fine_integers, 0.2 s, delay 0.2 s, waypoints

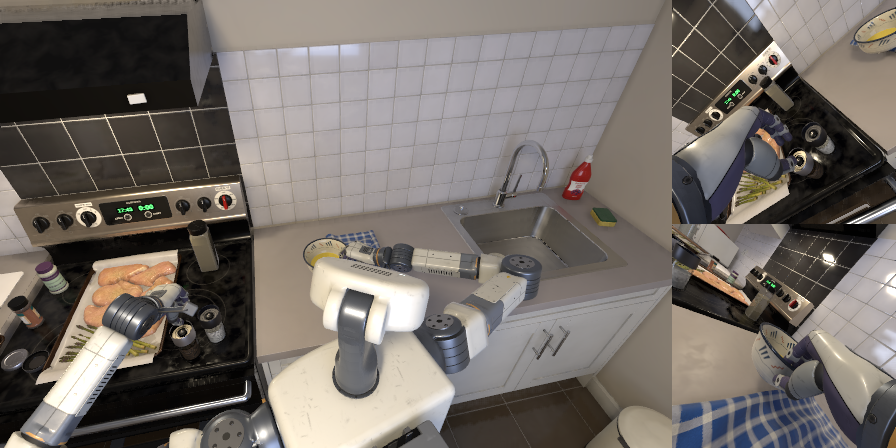R 541 -227 1017, 44 33 -83, 66 51 55, 0, tips 16 36 124, 21 51 126, 3 49 125, -12 53 120, -28 60 109. L 461 275 1153, 17 -6 -98, -93 33 -18, 24, tips 15 -28 124, 24 -66 125, 6 -67 125, -10 -40 67, -22 -39 60. Base. Camera -218 159 1878, 71 -34 -62, -45 -89 -2
54072,-22738,101750,12240,24964,7484,0,1629,3608,12408,2132,5067,12572,288,4883,12462,-1181,5321,12042,-2770,6044,10942,46109,27460,115276,-17439,24790,-2174,2363,1515,-2774,12438,2378,-6590,12507,620,-6683,12487,-1000,-4021,6662,-2165,-3924,6001,0,0,0

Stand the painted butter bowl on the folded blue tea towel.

50953,-31239,101750,13205,24355,7067,0,2070,7381,10336,1857,2959,11559,434,4108,12074,-1154,5163,11976,-2775,5890,10883,46163,27423,115233,-17437,24783,-2166,2358,1492,-2722,12420,2382,-6595,12505,621,-6656,12501,-1001,-4022,6669,-2145,-3925,6009,-10,-18,-2
